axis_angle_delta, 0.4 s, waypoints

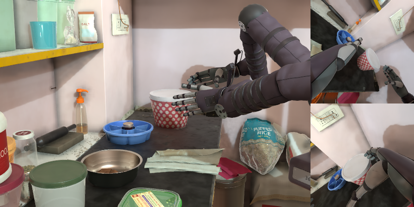R 55 -772 184, 90 6 -43, 6 -100 0, 114, tips 15 -42 126, 21 125 131, 4 125 131, -13 126 126, -29 123 110. L 193 -570 194, -66 -74 -13, -74 62 24, 32, tips 61 -118 83, 27 -159 110, 4 -171 117, -19 -161 111, -41 -137 96. Camera 995 347 439, -52 -82 -23, -85 53 0

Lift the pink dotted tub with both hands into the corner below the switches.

right position: -0.3 -3.1 -5.6; rotation: 0.01 0.00 -1.00 15.8; thumb: 0.0 0.3 0.2; index: 0.0 -0.8 0.4; middle: 0.0 -0.7 0.4; ring: 0.0 -0.5 0.3; little: 0.0 -0.2 0.2
left position: 0.0 0.0 0.0; gripper: 3.1; thumb: 0.0 0.0 0.0; index: 0.0 0.0 0.0; middle: 0.1 0.0 0.0; ring: 0.0 0.1 0.0
